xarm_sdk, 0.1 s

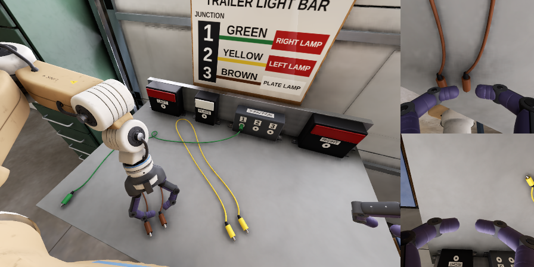R 283 -222 181, 17 0 -99, 0 100 0, 20, tips 0 -18 130, 0 18 130. L 209 184 26, -23 -29 -93, 78 -63 0, 20, tips 0 19 130, 0 -18 130. Base. Head 21 45. Camera 106 29 479, 66 25 -71, 36 -93 0
right.set_servo_cartesian([283.0, -221.7, 180.5, 179.9, 9.8, -179.9])
right.set_gripper_position(132)
right.move_thumb(0.0, -18.3, 130.1)
right.move_index(0.0, 17.8, 130.3)
left.set_servo_cartesian([209.0, 183.6, 26.2, 179.9, 21.9, 51.0])
left.set_gripper_position(137)
left.move_thumb(0.0, 18.6, 129.9)
left.move_index(0.0, -18.3, 130.4)
base.move(0.0, 0.0, 0.0)
head.move(20.8, 45.1)

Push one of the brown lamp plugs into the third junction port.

right.set_servo_cartesian([283.4, -221.4, 180.5, 179.9, 9.8, -179.9])
right.set_gripper_position(133)
right.move_thumb(0.0, -18.5, 130.2)
right.move_index(0.0, 18.1, 130.4)
left.set_servo_cartesian([211.0, 184.2, 11.0, 179.9, 22.0, 51.3])
left.move_index(0.0, -18.3, 130.3)
base.move(0.1, 0.0, 0.0)
